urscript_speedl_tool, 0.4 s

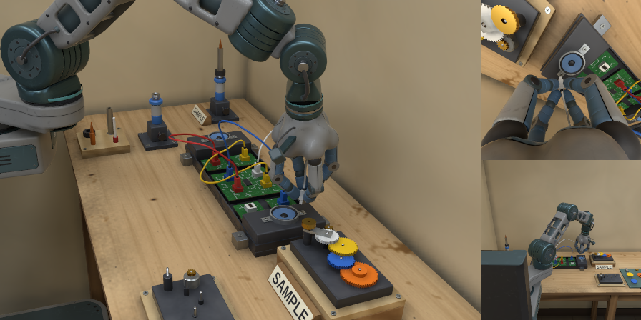R 128 482 865, 11 98 18, -25 -14 96, 11, tips 0 -17 158, 19 0 158, 0 14 158, -13 0 158. Base. Camera 1359, 1 45 90, 100 -3 0

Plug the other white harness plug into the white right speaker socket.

speedl(in_tool([0.102, 0.024, -0.014, -0.43, 0.05, -1.19]), a=5)
rq_move(255)
set_thumb([0.000, 0.031, -0.017])
set_index([-0.052, 0.000, -0.028])
set_middle([0.000, -0.049, -0.029])
set_ring([0.044, 0.000, -0.028])
set_base([0.000, 0.000, 0.000])
